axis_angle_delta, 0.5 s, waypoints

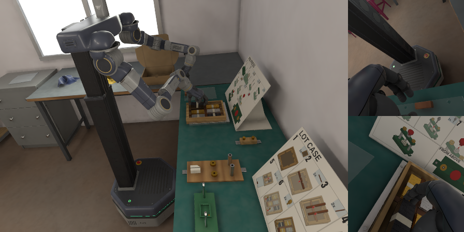R 444 88 57, -7 14 -99, 100 0 -7, 74, tips 15 4 124, 23 93 126, 7 93 125, -10 42 56, -22 42 51. L 370 302 92, 16 6 -99, 92 36 17, 23, tips 15 -28 124, 24 -66 126, 6 -66 125, -10 -40 66, -22 -39 60. Base. Camera 441 -1094 782, -11 82 -56, 99 5 -12

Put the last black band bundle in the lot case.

right position: 0.0 0.0 0.1; rotation: 0.42 -0.91 0.05 0.1; gripper: 5.9; thumb: 0.2 2.0 -0.1; index: 0.0 -1.0 0.0; middle: -0.1 -1.2 -0.1; ring: 0.0 -0.1 0.0; little: 0.0 0.0 0.0
left position: -0.2 0.1 -1.8; rotation: 0.02 -0.10 -1.00 19.3; gripper: 2.3; thumb: 0.0 0.0 0.0; middle: 0.0 0.0 0.0; little: 0.1 0.0 0.0
base: 0.0 0.0 0.0
